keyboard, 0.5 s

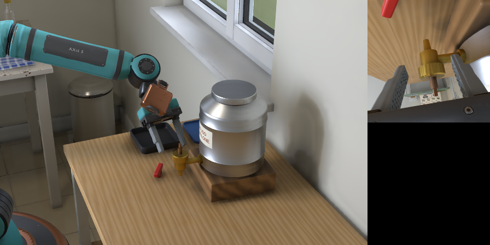R -38 880 1443, 35 71 -61, 87 -1 50, 60. Camera 1843, 0 49 87, 100 1 0

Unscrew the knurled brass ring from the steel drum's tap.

> d17 f2 s37 e2
